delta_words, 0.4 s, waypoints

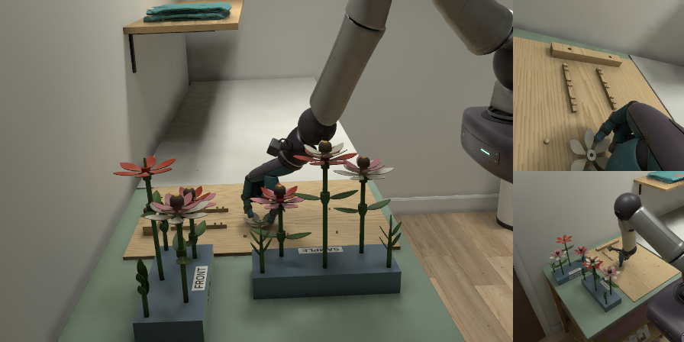R -11 501 1131, -10 99 -13, -79 0 61, 24, tips 15 19 124, 16 72 125, 7 44 73, -10 40 65, -21 39 59. Base. Camera 532, -1 33 94, 100 4 0

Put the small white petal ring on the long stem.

R left 1 down 5 near 1 open 5t500498501i500504500m500500501r500500501l500500501
